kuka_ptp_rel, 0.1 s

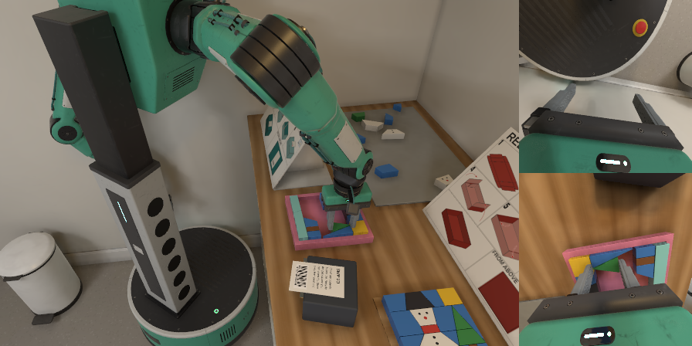R joints 72 131 -128 117 -105 39 131, 50 -624 906, -1 0 -100, -63 78 1, 49. L joints -27 15 -26 67 1 -37 69, 84 241 467, -1 0 -100, -64 77 0, 110. Torso joints 780. Base. Camera -564 -813 1593, 63 45 -63, 55 -83 -5

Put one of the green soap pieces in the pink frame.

R: GRIP(64.2)
